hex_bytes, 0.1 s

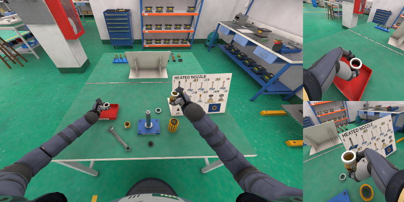R 133 473 428, -51 71 48, 68 0 73, 30, tips 15 24 124, 23 69 125, 6 69 125, -10 43 56, -22 41 51. L -333 618 500, 40 70 59, 82 2 -58, 31, tips 16 -24 124, 24 -69 125, 6 -69 125, -10 -43 56, -22 -42 51. Base. Head 0 48. Camera 684, 0 74 67, 100 0 0

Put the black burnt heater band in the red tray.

800800800800800800D738008008008008008008008008008008008008008008007CB7ED823800800800D5F800800800800800800800800800800800800800800800800800800800800
